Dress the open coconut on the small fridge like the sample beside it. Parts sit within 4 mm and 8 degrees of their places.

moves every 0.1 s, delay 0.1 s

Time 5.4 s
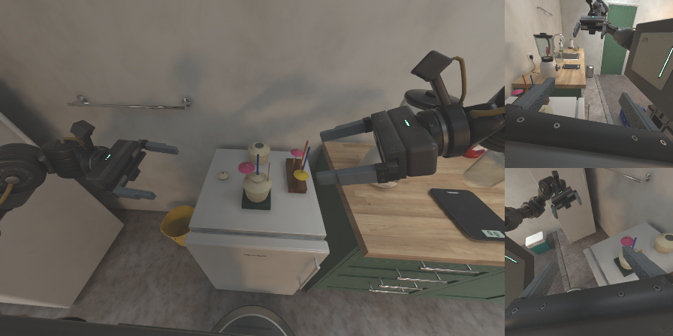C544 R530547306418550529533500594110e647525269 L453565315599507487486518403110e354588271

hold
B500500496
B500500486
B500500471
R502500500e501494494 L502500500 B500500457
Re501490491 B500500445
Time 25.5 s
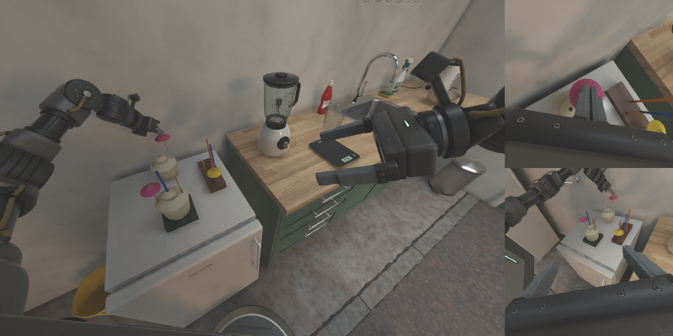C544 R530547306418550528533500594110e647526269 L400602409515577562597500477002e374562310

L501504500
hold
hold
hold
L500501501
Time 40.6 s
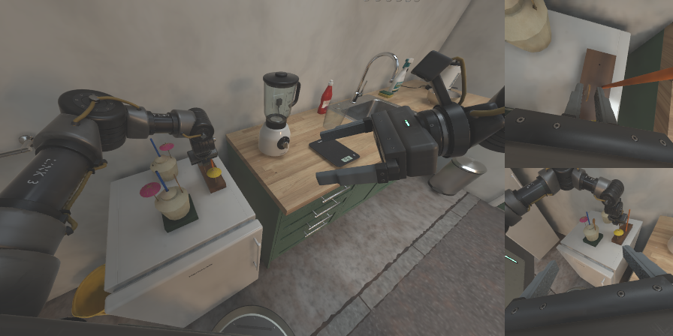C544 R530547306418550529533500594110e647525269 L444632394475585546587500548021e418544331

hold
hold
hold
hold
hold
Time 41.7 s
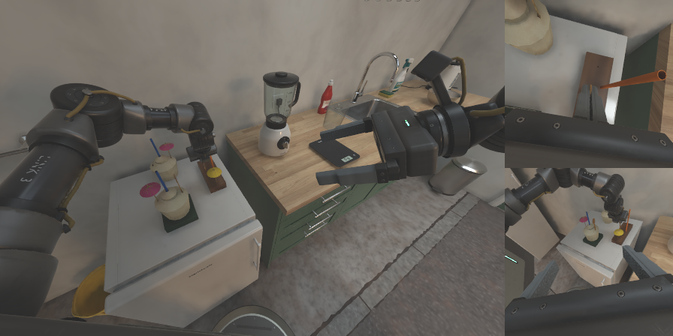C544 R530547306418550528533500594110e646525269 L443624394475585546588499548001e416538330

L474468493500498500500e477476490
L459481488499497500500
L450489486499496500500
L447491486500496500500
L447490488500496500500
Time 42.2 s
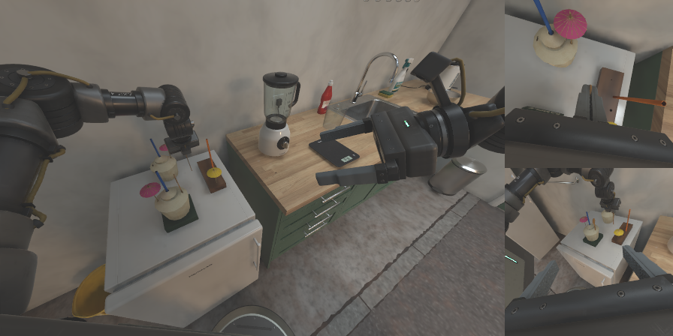C544 R530547306418550528533500594110e647525269 L423613389473586544585499553001e399531323

L448490489500496500500
L449488493500496500500e467493479
L449487498500496500500
L450485508500496500500
L453485517500496500500
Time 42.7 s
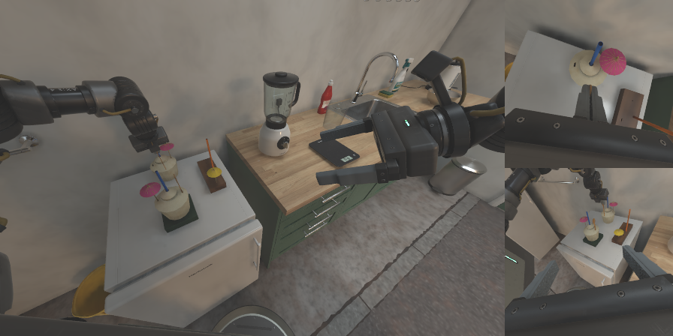C544 R530547306418550528533500594110e647525269 L397606387470586542581499559001e382528313

L459490521499496501500
L468496521500497501500
L482506514
L493512506
L498509501
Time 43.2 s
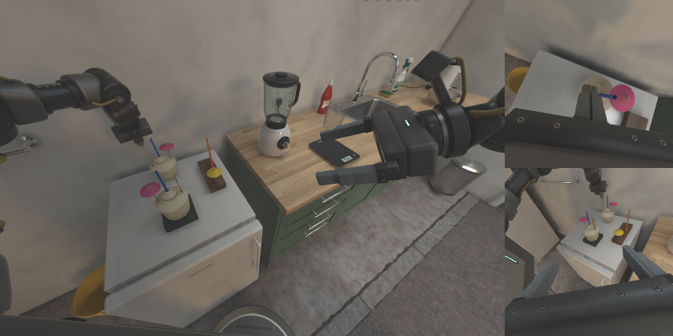C544 R530547306418550528533500594110e646525269 L383606395468586541579500562001e382531313

L499504499500500500500
hold
L501500500
hold
L501501500
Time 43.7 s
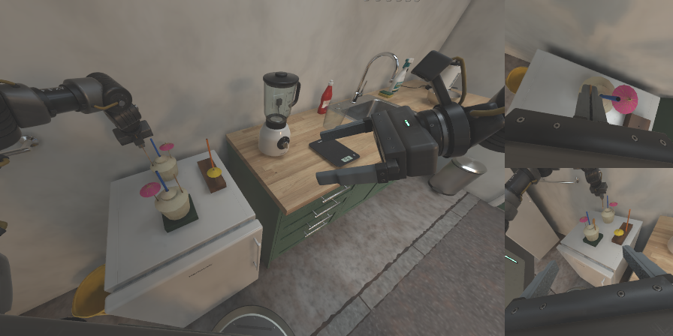C544 R530547306418550528533500594110e646525269 L382607395468586541579500562001e382531314

hold
L500503499
L500505500
L500506500
L500505500
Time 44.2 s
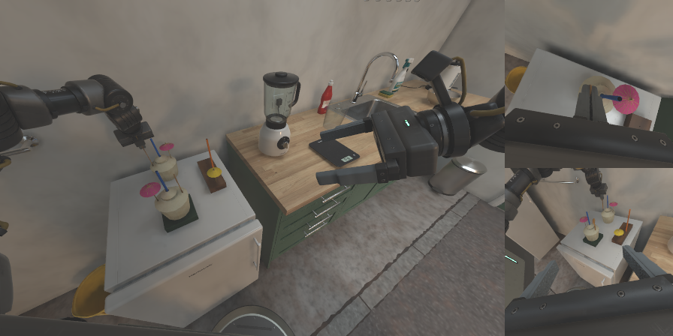C544 R530547306418550528533500594110e647525269 L383609395468586541579500562001e382532314

L500505500
L500507500
L500500500
hold
hold
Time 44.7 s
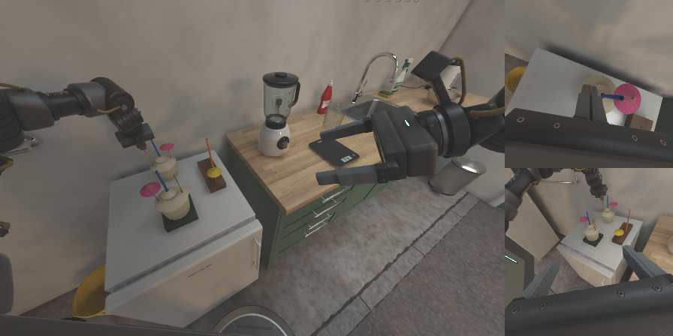C544 R530547306418550528533500594110e647525269 L383609395468586541579500562001e382533314

hold
hold
hold
L500497501
L500494501
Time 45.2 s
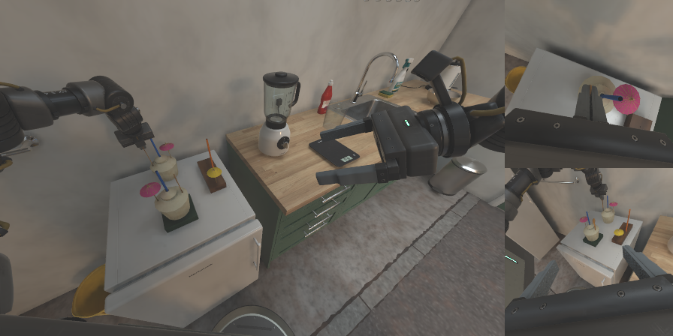C544 R530547306418550528533500594110e647525269 L383609395468586541579500562001e382532314

hold
L500497499
L500499499
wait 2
L499501500
L499502500
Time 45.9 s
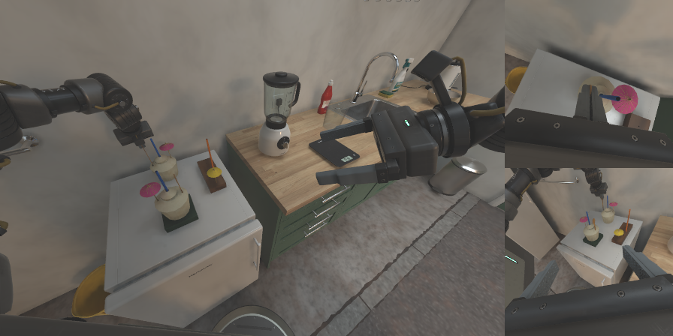C544 R530547306418550528533500594110e647525269 L383608395468586541579500562001e382532314

L499504500
L499505500
L499505500
L500506500
L500506500
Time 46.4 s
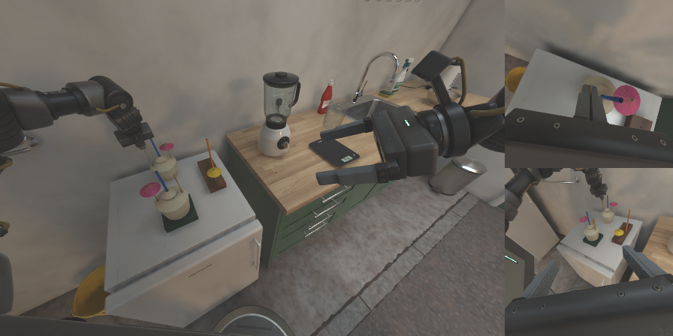C544 R530547306418550528533500594110e647525269 L382610395468586541579500562001e382533314

L500506500
L500505500
L500505500
L500506500
L500506500
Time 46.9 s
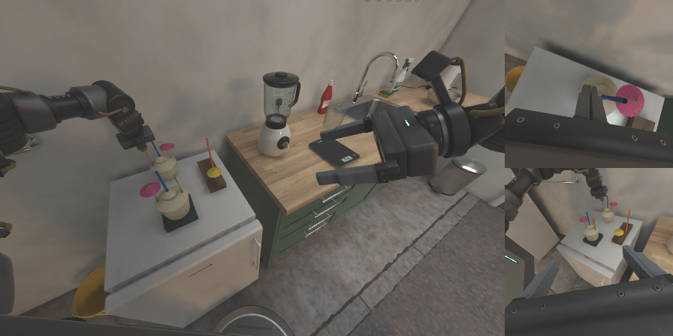C544 R530547306418550528533500594110e647525269 L382613395468586541579500562001e382535314

L500506500
L500506500
L500506500
L500505500
L500505500
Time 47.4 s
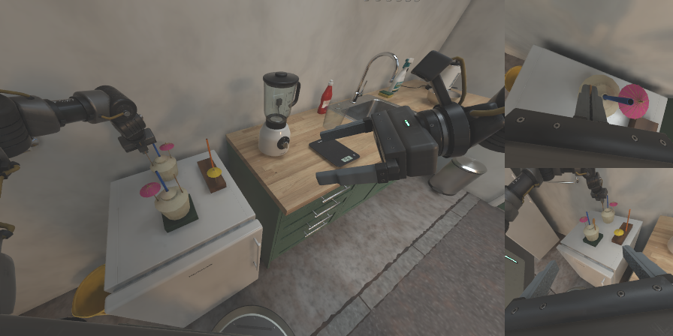C544 R530547306418550528533500594110e647525269 L382616395468586541579500562001e382537315

L500505500
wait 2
L500500500
hold
L500500500500500500514
hold
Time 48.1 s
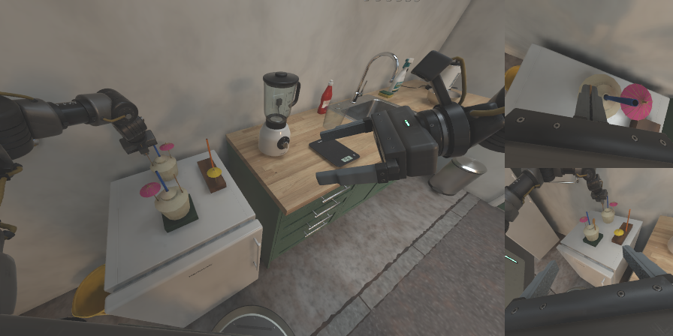C544 R530547306418550528533500594110e647525269 L382618395468586541579500562001e382538315

hold
hold
L500498499
L502488496
L505474492500500500509
